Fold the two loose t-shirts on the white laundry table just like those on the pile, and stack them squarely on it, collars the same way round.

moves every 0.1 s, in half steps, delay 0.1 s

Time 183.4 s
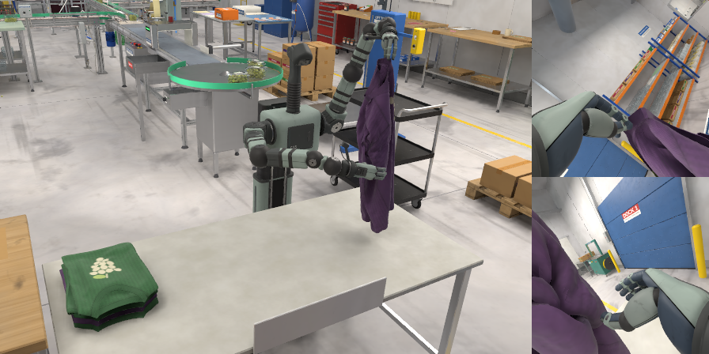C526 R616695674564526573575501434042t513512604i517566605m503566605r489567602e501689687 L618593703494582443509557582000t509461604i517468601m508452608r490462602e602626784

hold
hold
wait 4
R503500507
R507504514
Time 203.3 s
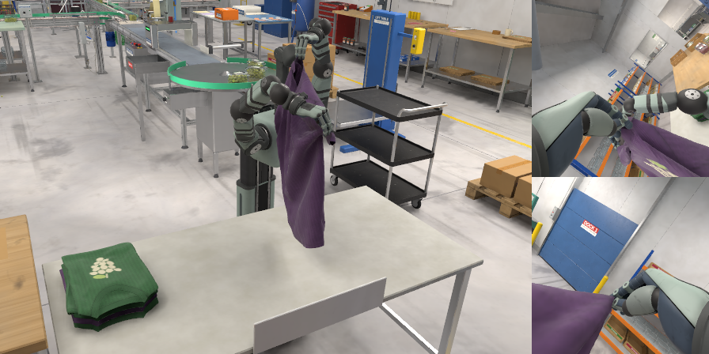C526 R560634611556582486556451433000t511536604i518542605m504536605r489538602e484642683 L535595708471582451541557571000t510453600i517467602m501458606r490462602e568623787

B504464564
R498496507499500498500 B503470553
B502477541
R499496509 B502484527
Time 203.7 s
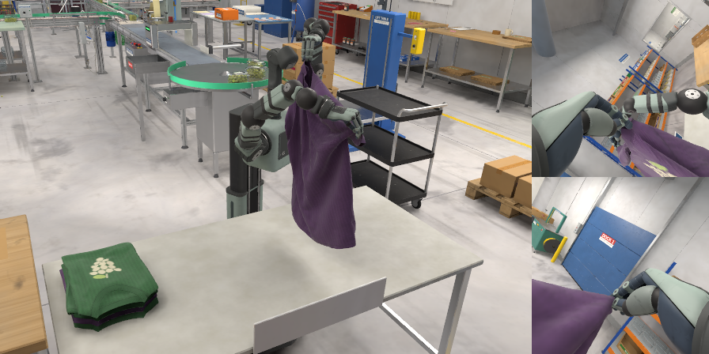C526 R583634610558582497567451445000t511536604i518541605m504536605r489538602e495642667 L541596700481582446527557578000t510453600i517466602m501459605r490462602e558623785

B501493513
hold
hold
hold
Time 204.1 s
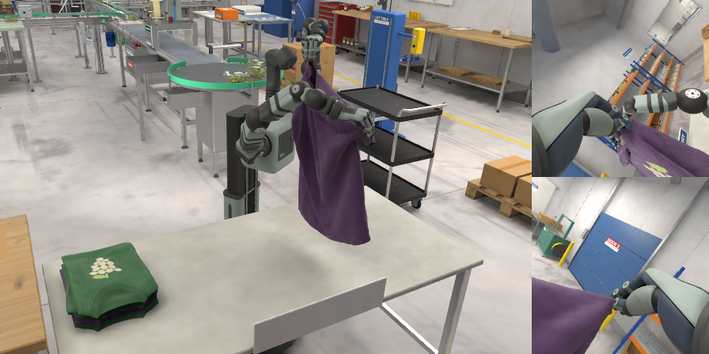C526 R589634611558581500570450449000t511536604i518541605m504536605r489538602e498642662 L543595698484582445523557579000t510453600i517466602m501459605r490462602e556623785

hold
hold
hold
hold
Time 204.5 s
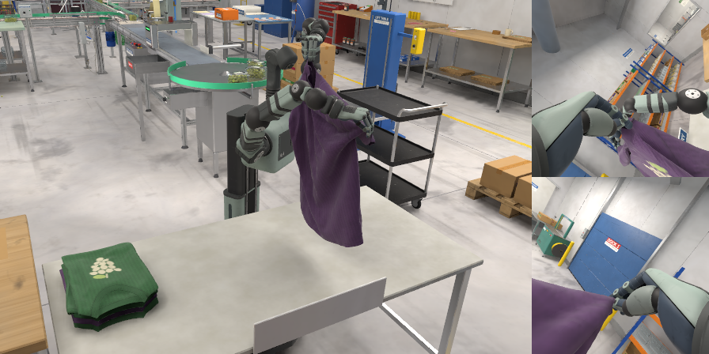C526 R589634611558581500570450449000t511536604i518541605m504536605r489538602e498642662 L542595699484582445523557579000t510453600i517466602m501459605r490462602e555623784

hold
L499498509
hold
hold
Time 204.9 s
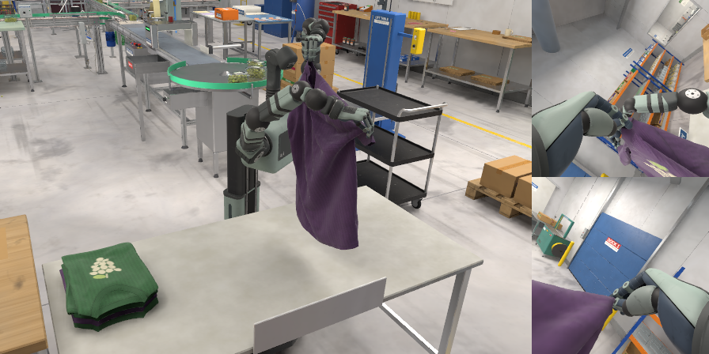C526 R589634611558581500570450449000t511536604i518541605m504536605r489538602e498642662 L542595699484582445523557579000t510453600i517466602m501459605r490462602e555623784

hold
hold
hold
hold
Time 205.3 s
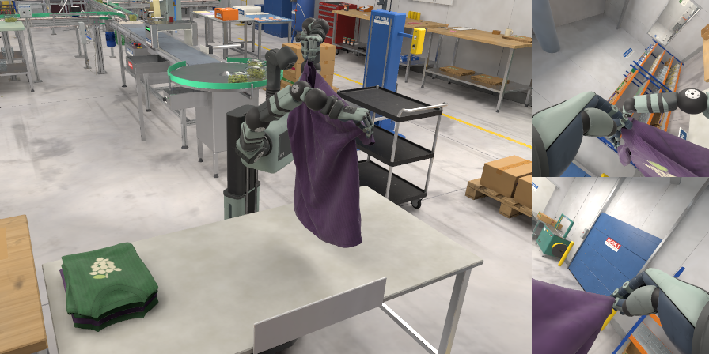C526 R589634611558581500570450449000t511536604i518541605m504536605r489538602e498642662 L542595699484582445523557579000t510453600i517466602m501459605r490462602e555623784

hold
hold
hold
hold
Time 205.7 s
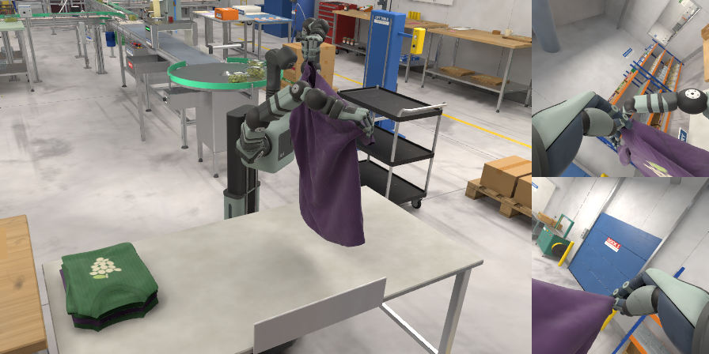C526 R589634611558581500570450449000t511536604i518541605m504536605r489538602e498642662 L542595699484582445523557579000t510453600i517466602m501459605r490462602e555623784

hold
hold
R515498516 L516500513
R534498528 L535500525
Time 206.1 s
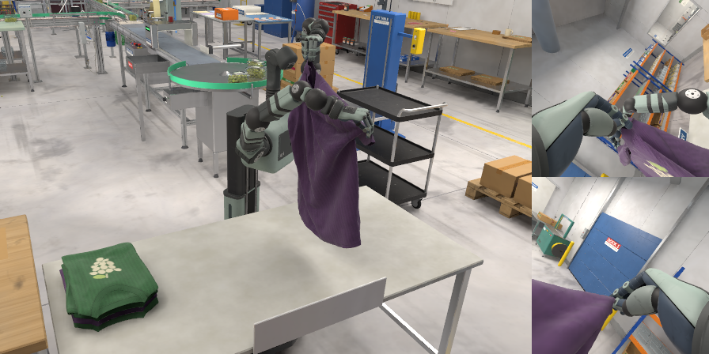C526 R589634611558581500570450449000t511536604i518541605m504536605r489538602e498642662 L542595699484582445523557579000t510453600i517466602m501459605r490462602e555623784

R557500543 L560500540
R574502554 L576502548
R578502558 L582504553
R577504557 L579506551
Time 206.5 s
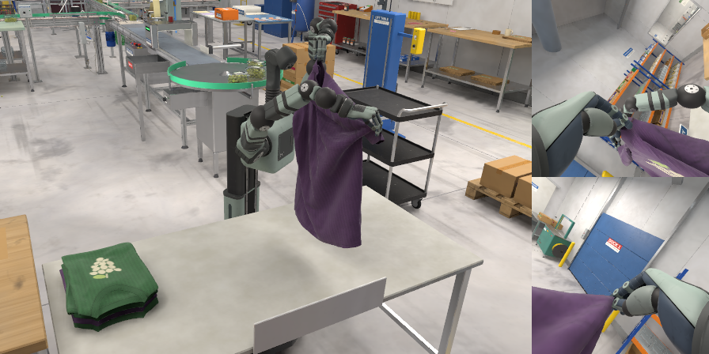C526 R600634618558581500570450449000t511536604i518541605m504536605r489538602e503641664 L553596705484582445523557579000t510453600i517466602m501459605r490462602e564623789

R574504554 L576508548
R574508554 L576510548
R574512555 L576514548
R574516554 L576518548
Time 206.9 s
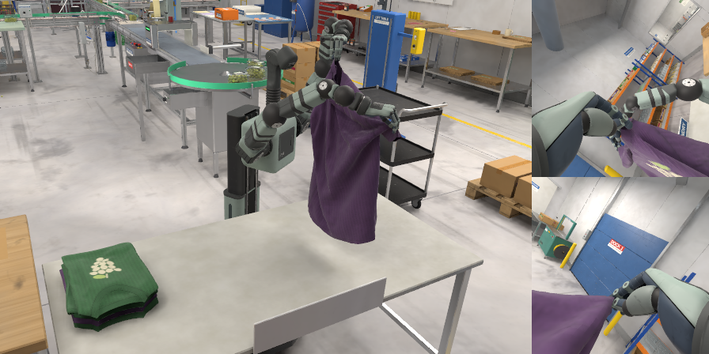C526 R616636630558581501570450449000t511536604i518541605m504536605r489538602e514640669 L571597714484582445523557579000t510453600i517466602m501459605r490462602e573625797

R562532545498502501500 L564532540e557526543
R544548531497502503500 L544550526502500499500e573538545
R510564505497502503500 L508566504504500499500e578550533
R477574479498502505500 L474574482504500499500
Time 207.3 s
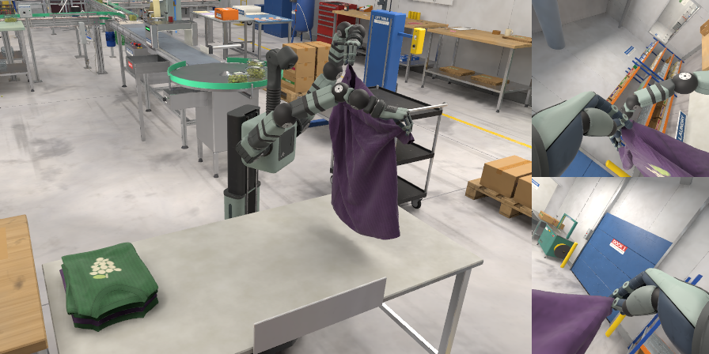C526 R630643639557582499570451449000t511536604i518541605m504536605r489538602e523642673 L585604722484582445523557579000t510453600i517466602m501459605r490462602e585630806

R455578466500502504500 L453578471504500499500
R451578465500502504500e454532447 L448578468503500497500
R456578474498502507500e460534455 L452578475506500498500
R461580481499502509500 L458580479507500497500
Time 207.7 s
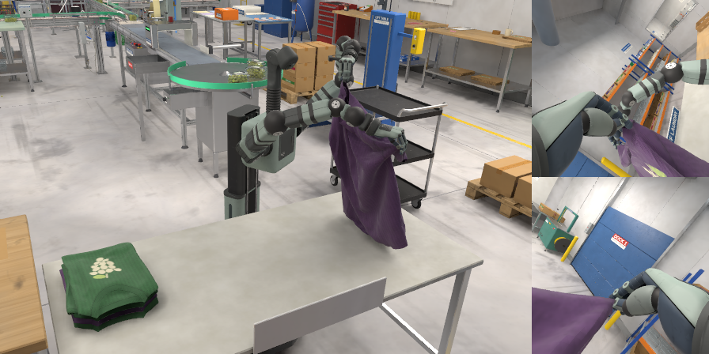C526 R624659633554584497571452448000t511536604i518541605m504536605r489538602e513647662 L578621717485584447523555580000t510453600i517466602m501459605r490462602e598641808

R462580484499502509500 L461582482507498497500
R461580482497502510500 L459582483507498497500
R461582481496502508500 L457582482508498499500
R461582481498502507500 L458582479508498499500e521528475
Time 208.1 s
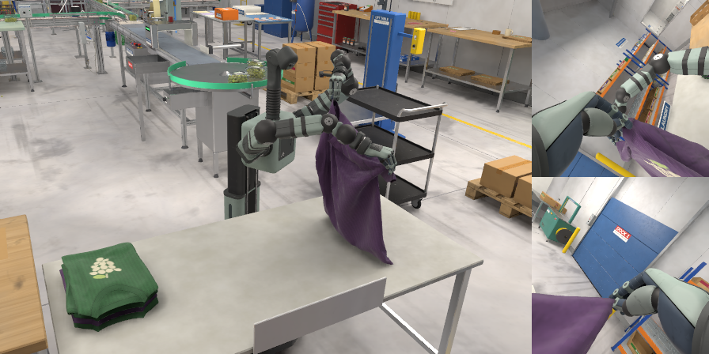C526 R616677628549587495573456447000t511537604i518541605m504536605r489538602e504653655 L570638713487587452523550583000t510453600i517466602m501459605r490462602e604648806

R461582481500502506500 L460584479506498498500
R461580482500502506500 L461582481506500498500
R462582484498502507500 L461582482506500498500
R462582484498502507500e477542479 L459582483506498498500
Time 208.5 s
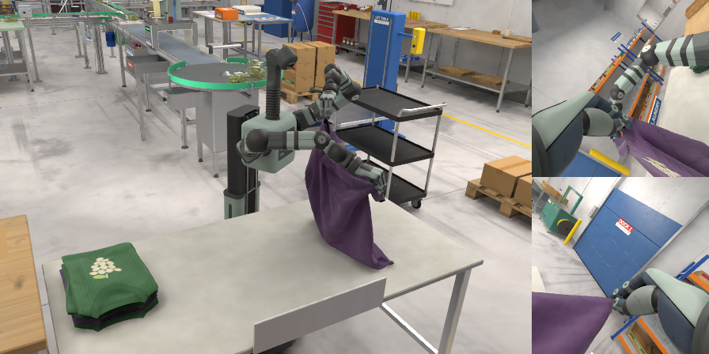C526 R607694624545589494574459446000t511537604i518542605m504536605r489538602e497660650 L562656708488589456523546586000t510453600i517466602m501459605r490462602e607652801

R462580484498502507500 L461582482506498498500
R461582482500502506500 L461582482506498500500e507522455
R461580482500502504500 L461582482e504524454
R463582482498502505500 L461582482504500499500e501524451
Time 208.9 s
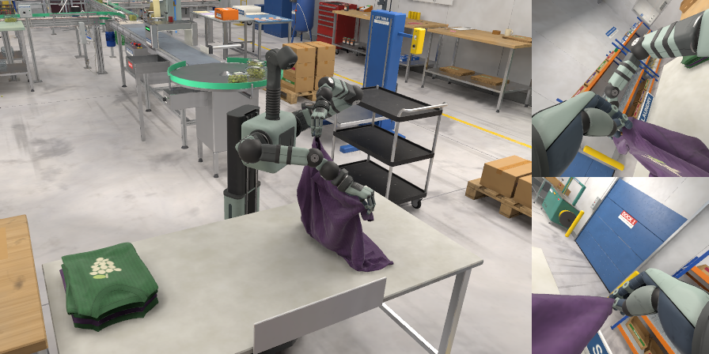C526 R599712619540591493575463445000t511537604i518542605m504536605r489538602e491668646 L553674704490591460522542588000t510453600i517466602m501459605r490462602e608656793

R462582484498502505500 L461582482506500498500e496520448
R464576484500502504500 L462578484506498498500e493518447
R469564486500500504500 L468564489e492516456
R478546491499500503500 L478546493e494516466
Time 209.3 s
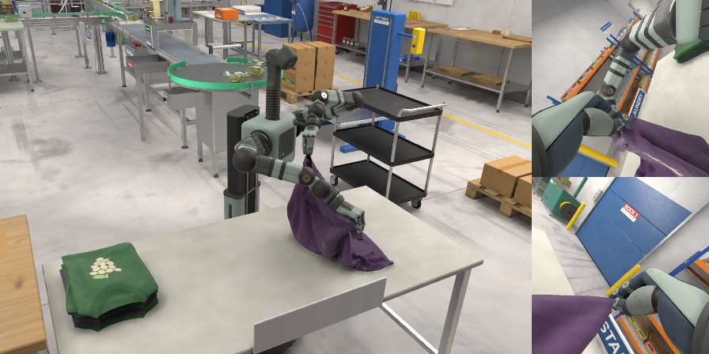C526 R592730615537593491575465444000t511537604i518542605m504536605r489538602e487676644 L545691699491592463522538590000t510453600i517466602m501459605r490462602e607659783

R489522498 L489524498
L497508503500500500500
R500496504
hold
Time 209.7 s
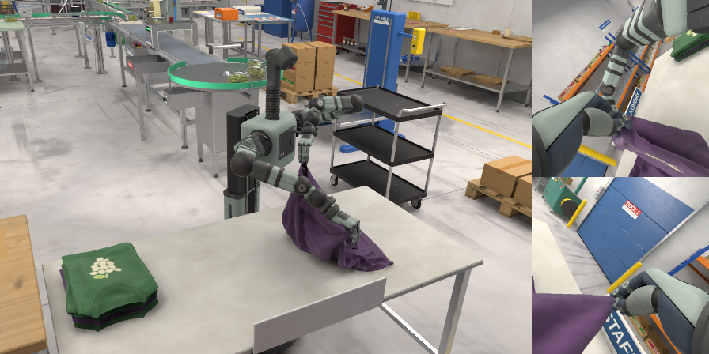C526 R589736613536593491576465445000t511537604i518542605m504536605r489538602e485678643 L542698698491593463521538590000t510453600i517466602m501459605r490462602e606661778

R499498503
hold
L498496501
L500496500
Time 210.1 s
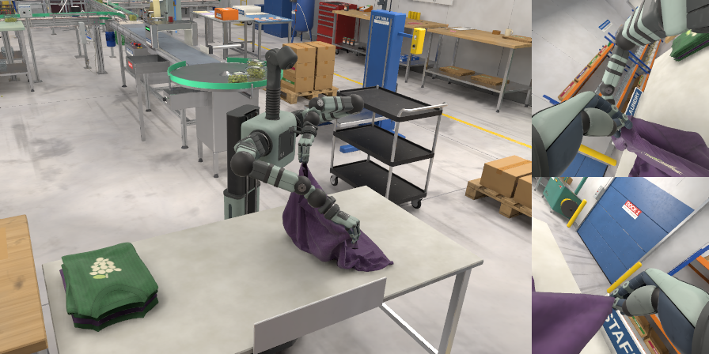C526 R589736613536593491576465445000t511537604i518542605m504536605r489538602e485678643 L542698698491593463521538590000t510453600i517466602m501459605r490462602e606661778

hold
hold
hold
hold
